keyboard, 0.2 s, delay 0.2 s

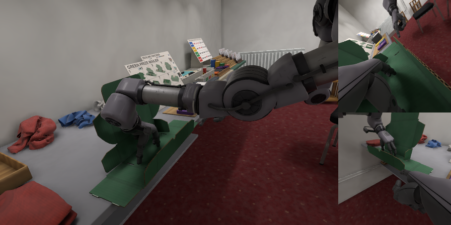R 193 359 722, 9 84 -53, -100 9 -2, 0, tips 31 82 89, 30 143 97, 5 40 64, -11 38 58, -27 36 55. L -110 355 575, -9 99 7, -43 3 -90, 96, tips 15 11 123, 25 -98 126, 5 -106 125, -11 -40 66, -27 -38 59. Base. Camera 1150, -4 36 93, 99 11 0

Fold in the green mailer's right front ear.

R> a2 s2 L> x13
